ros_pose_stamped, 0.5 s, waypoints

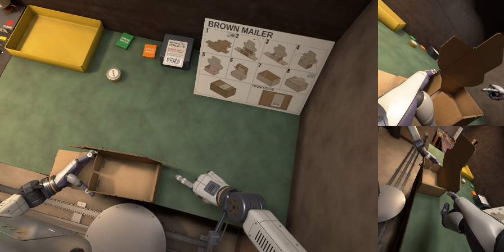R 297 -324 1009, -2 -4 -100, 40 91 -4, 0, tips 27 83 88, 26 144 97, 5 40 64, -10 38 58, -21 38 55. L 279 38 933, 6 -100 -7, -100 -6 -4, 96, tips -20 20 110, 25 -133 108, 5 -131 118, -15 -129 111, -36 -123 84. Base. Camera 208 -291 1871, 32 7 -94, 25 -97 1
right_pose: {position: {x: 0.2972, y: -0.3244, z: 1.0088}, orientation: {x: -0.206, y: -0.978, z: 0.019, w: 0.004}}
right_gripper: {position: 0.0000}
right_thumb: {thumb_x: 0.0266, thumb_y: 0.0834, thumb_z: 0.0877}
right_index: {index_x: 0.0263, index_y: 0.1437, index_z: 0.0967}
right_middle: {middle_x: 0.0052, middle_y: 0.0401, middle_z: 0.0641}
right_ring: {ring_x: -0.0102, ring_y: 0.0375, ring_z: 0.0582}
right_little: {little_x: -0.0212, little_y: 0.0376, little_z: 0.0546}
left_pose: {position: {x: 0.2791, y: 0.0385, z: 0.9328}, orientation: {x: 0.523, y: -0.512, z: 0.505, w: 0.458}}
left_gripper: {position: 0.0960}
left_thumb: {thumb_x: -0.0195, thumb_y: 0.0202, thumb_z: 0.1104}
left_index: {index_x: 0.0247, index_y: -0.1329, index_z: 0.1082}
left_middle: {middle_x: 0.0045, middle_y: -0.1313, middle_z: 0.1182}
left_ring: {ring_x: -0.0151, ring_y: -0.1295, ring_z: 0.1109}
left_little: {little_x: -0.0360, little_y: -0.1235, little_z: 0.0839}
base: {forward: 0.0000, left: 0.0000, turn_left: 0.000}

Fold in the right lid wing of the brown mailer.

right_pose: {position: {x: 0.2928, y: -0.2462, z: 1.0029}, orientation: {x: -0.313, y: -0.950, z: 0.000, w: 0.001}}
right_thumb: {thumb_x: 0.0269, thumb_y: 0.0833, thumb_z: 0.0877}
right_index: {index_x: 0.0262, index_y: 0.1435, index_z: 0.0970}
right_middle: {middle_x: 0.0053, middle_y: 0.0396, middle_z: 0.0645}
right_ring: {ring_x: -0.0103, ring_y: 0.0369, ring_z: 0.0588}
right_little: {little_x: -0.0202, little_y: 0.0373, little_z: 0.0551}
left_pose: {position: {x: 0.2805, y: 0.0418, z: 0.9260}, orientation: {x: 0.529, y: -0.496, z: 0.501, w: 0.472}}
left_thumb: {thumb_x: -0.0189, thumb_y: 0.0208, thumb_z: 0.1105}
left_index: {index_x: 0.0246, index_y: -0.1351, index_z: 0.1068}
left_middle: {middle_x: 0.0041, middle_y: -0.1315, middle_z: 0.1184}
left_ring: {ring_x: -0.0150, ring_y: -0.1260, ring_z: 0.1136}
left_little: {little_x: -0.0451, little_y: -0.1201, little_z: 0.0878}
base: {forward: 0.0000, left: 0.0001, turn_left: 0.000}
